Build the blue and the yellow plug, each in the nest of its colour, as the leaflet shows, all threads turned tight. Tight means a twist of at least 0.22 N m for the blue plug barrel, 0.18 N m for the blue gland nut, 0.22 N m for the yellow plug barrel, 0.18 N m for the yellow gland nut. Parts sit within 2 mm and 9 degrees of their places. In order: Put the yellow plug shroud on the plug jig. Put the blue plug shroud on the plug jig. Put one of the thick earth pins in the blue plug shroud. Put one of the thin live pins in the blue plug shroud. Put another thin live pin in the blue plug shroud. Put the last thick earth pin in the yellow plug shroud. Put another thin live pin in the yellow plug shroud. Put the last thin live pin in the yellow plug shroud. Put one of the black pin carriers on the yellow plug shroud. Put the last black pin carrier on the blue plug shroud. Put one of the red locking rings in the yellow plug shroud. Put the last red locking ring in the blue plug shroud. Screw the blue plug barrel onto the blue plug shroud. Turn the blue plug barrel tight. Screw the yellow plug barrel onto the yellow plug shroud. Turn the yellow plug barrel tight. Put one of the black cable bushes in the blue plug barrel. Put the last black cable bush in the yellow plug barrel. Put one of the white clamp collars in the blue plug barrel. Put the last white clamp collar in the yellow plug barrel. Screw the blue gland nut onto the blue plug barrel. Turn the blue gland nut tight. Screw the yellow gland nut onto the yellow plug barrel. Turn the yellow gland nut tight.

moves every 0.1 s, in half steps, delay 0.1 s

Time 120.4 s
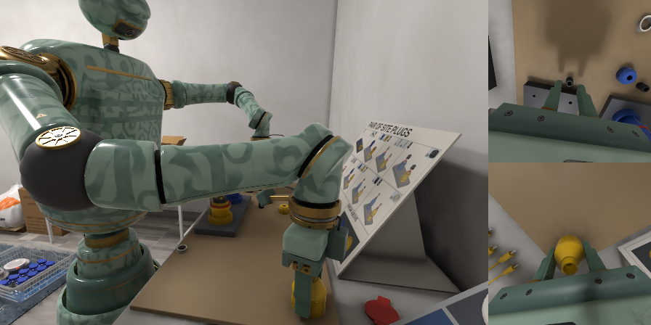C513 R527573329500600501551499586049e455518316 L516567460500600500481500402030e491485523

R499496502500498500490
R491484511500488500490
R483468525500476500500
R469442547500452500500
R456420569500430500500
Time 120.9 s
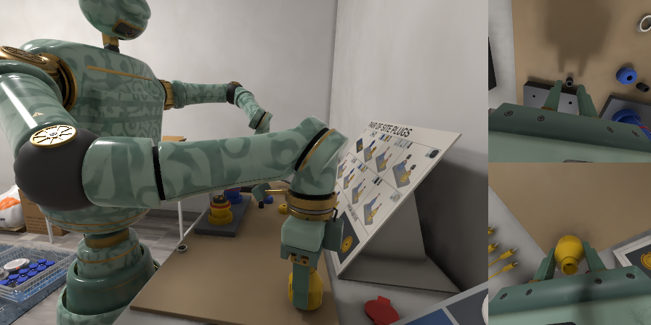C513 R525569332500600501543499590049e454517315 L516567460500600500481500402030e491485523

R448408583499418502500
R444408590499410502500
R443416592501408503500
R442428594501406503500
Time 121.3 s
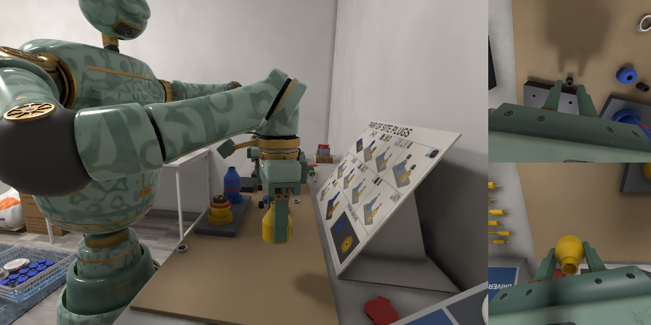C513 R515551348501600500486500599049e453511311 L516567460500600500481500402030e491485523

R442452594501406503500
R442476594501406503500
R442492594501406503500
R442500594499406502500e528506536
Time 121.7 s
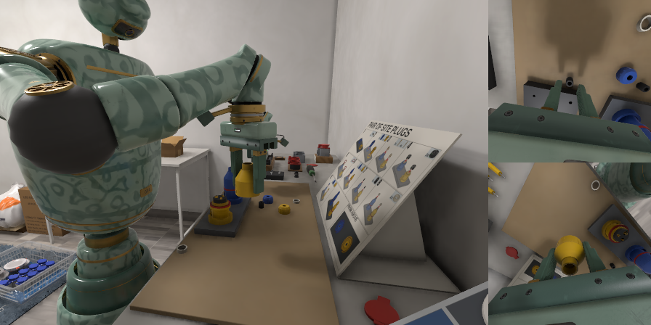C513 R502540368501600500426500567049e458507314 L516567460500600500481500402030e491485523

R443506592500408500500e528502539
R448510583502416501500e526510543
R459530564502434501500
R473550544500456500500
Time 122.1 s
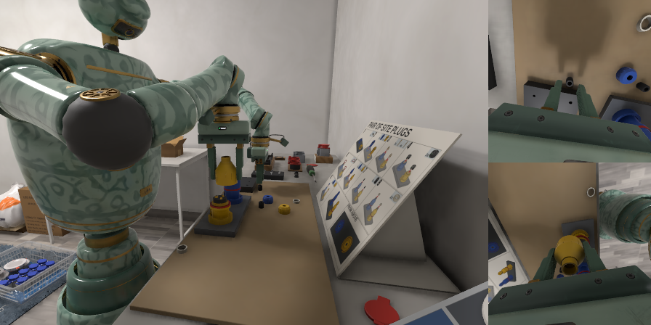C513 R490542387501600500400501505049e464508323 L516567460500600500481500402030e491485523

R484546523500476500500
R493532508
R497516501
R500506500
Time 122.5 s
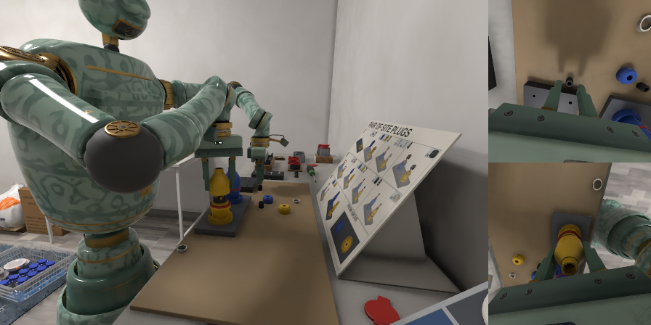C513 R487551393500600500401500483049e463518328 L516567460500600500481500402030e491485523

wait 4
R498498499
hold
hold
hold
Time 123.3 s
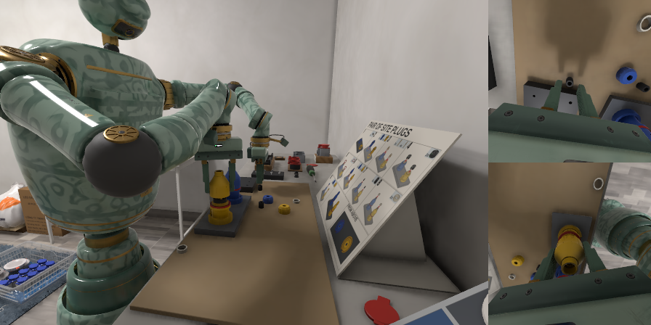C513 R487552393500600501401500484049e463518328 L516567460500600500481500402030e491485523

R498510499
R498518499
R500518500
R499512502
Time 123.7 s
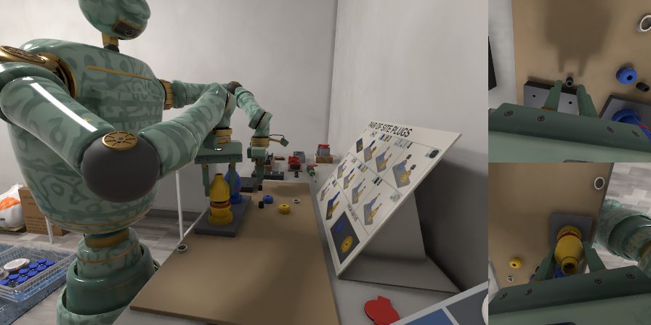C513 R487554393500600501401500484049e462520328 L516567460500600500481500402030e491485523

R499508502
R500508500
hold
hold
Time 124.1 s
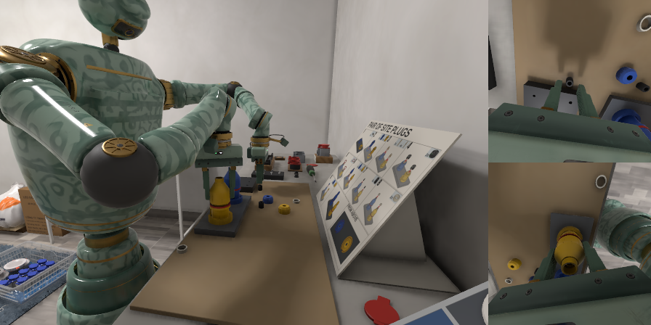C513 R487556393500600501401500484049e461522328 L516567460500600500481500402030e491485523

R498502499500550500500
R498502499500598500500e506476490
R497502501500616500500
R497502501500618500500
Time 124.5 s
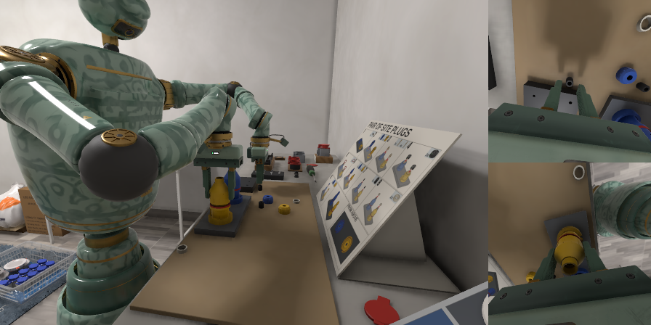C513 R487556393500600501404500529049e462519327 L516567460500600500481500402030e491485523

R497502501500620500500
R497502501500618500500e507472492
R497502501500616500500
R497502501502618501500
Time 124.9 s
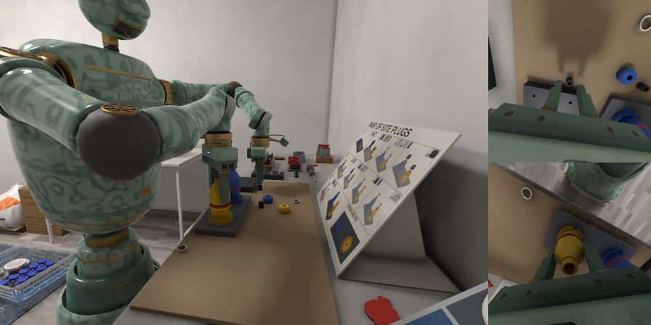C513 R487556393500600500462500592049e464512325 L516567460500600500481500402030e491485523

R497502501502620501500
R497502501500618500500
R497502501500618500500e505472499
R499502502500618500500
